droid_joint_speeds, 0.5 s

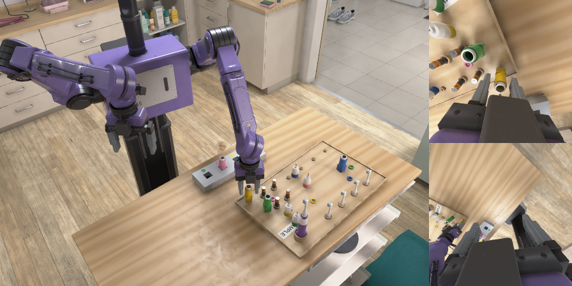R joints 152 28 46 94 109 104 -137, 475 -159 366, 0 0 -100, -57 -82 0, 94. L joints 130 -7 5 91 14 -46 -5, 538 175 66, 0 0 -100, -40 -91 0, 44. Torso joints 786. Base. Camera 1244 -270 1004, -69 32 -65, 46 89 -5

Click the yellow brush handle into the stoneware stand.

[0.00, 0.00, 0.00, 0.00, 0.00, 0.00, 0.00, 0.00, -0.02, 0.00, 0.00, -0.01, 0.00, 0.01, 0.00, 0.96, 0.000, 0.000, 0.000, 0.000]
